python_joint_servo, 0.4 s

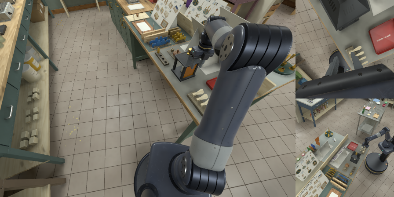R joints 0 41 62 0 77 -25, 599 7 1100, 0 0 -100, 42 -91 0, 40. Torso joints 578. Base. Camera 10 170 1590, 53 11 -84, 21 -98 0
arm.servo_j([-0.007, 0.716, 1.078, 0.004, 1.344, -0.428])
arm.gripper.move(0.040)
torso.move(0.578)
base.move(0.000, 0.000, 0.000)

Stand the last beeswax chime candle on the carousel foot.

arm.servo_j([-0.005, 0.715, 1.079, 0.005, 1.344, -0.430])
base.move(0.004, 0.065, 0.001)
